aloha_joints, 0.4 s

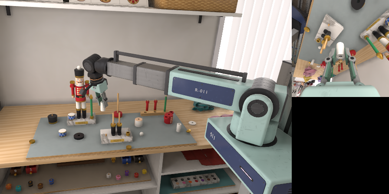R joints 43 89 124 120 -15 -91 98, 524 -514 200, -19 -17 -97, 64 -77 1, 23. Torso joints 698. Base. Camera 585 594 705, -23 -89 -38, -97 23 6
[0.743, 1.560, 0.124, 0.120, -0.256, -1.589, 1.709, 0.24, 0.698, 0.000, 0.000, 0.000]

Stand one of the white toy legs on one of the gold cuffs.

[0.757, 1.598, 0.099, 0.095, -0.251, -1.665, 1.834, 0.00, 0.698, 0.000, 0.000, 0.000]
